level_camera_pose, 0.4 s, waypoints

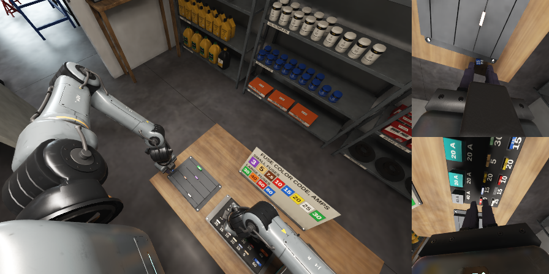R 93 790 46, -11 99 12, -45 6 -89, 14. L -187 845 281, 0 100 0, -61 0 -79, 29. Base. Camera 892, 0 88 48, 100 0 0
R523697262489599512455506411014 L453711320500600500439500421029 B500500500

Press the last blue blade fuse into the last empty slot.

R517692269468588534511539409017
